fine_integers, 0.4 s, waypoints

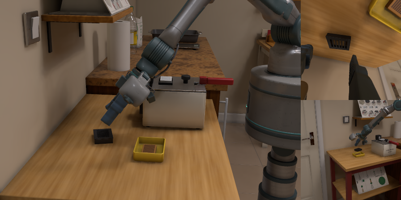R 488 653 82, 48 39 -79, -48 87 13, 90. Camera -32 1523 473, 38 -87 -31, -91 -41 2
48795,65302,8196,-5772,24486,3776,9000

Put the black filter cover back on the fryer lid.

50272,66360,6045,-7215,23937,3411,9000
